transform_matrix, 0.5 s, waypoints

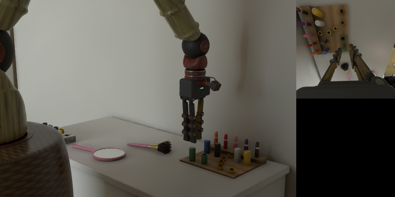R 647 -66 98, 1 1 -100, -100 0 -1, 27. Base. Camera -308 -874 477, 67 71 -21, 73 -69 -1
matrix: 0.000 -1.000 0.005 0.647 -1.000 0.000 0.006 -0.066 -0.006 -0.005 -1.000 0.098; gripper: 0.027
base: 0.000 0.000 0.000

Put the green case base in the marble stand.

matrix: 0.001 -1.000 0.009 0.657 -1.000 -0.001 -0.004 -0.100 0.004 -0.009 -1.000 0.076
